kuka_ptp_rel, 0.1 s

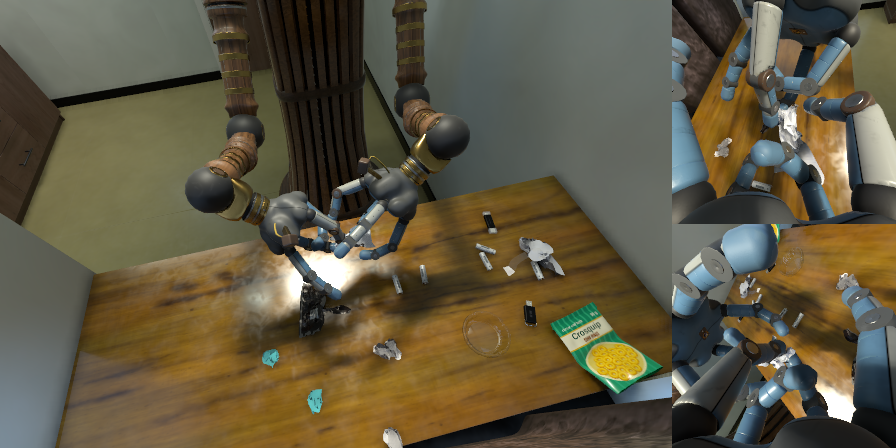R joints 12 29 -6 93 55 -100 126, 773 -109 1012, 24 76 -60, -23 -56 -80, 2, tips 0 -10 179, 109 0 179, 0 12 179, 26 0 113. L joints -4 28 -9 95 47 -88 76, 757 -85 1010, 24 -76 -61, -71 -56 42, 80, tips 0 50 178, 139 0 161, 0 -50 179, 26 0 114. Torso joints 395. Camera 1116 -163 1610, -55 8 -83, 22 97 -5

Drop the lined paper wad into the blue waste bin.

R: PTP_REL {A1 0.63, A2 -0.39, A3 -0.42, A4 1.98, A5 -2.10, A6 -0.24, A7 -0.22}
R: GRIP(0.0)
L: PTP_REL {A1 0.41, A2 -0.28, A3 -0.13, A4 1.64, A5 -0.91, A6 -0.90, A7 0.53}
L: GRIP(80.4)
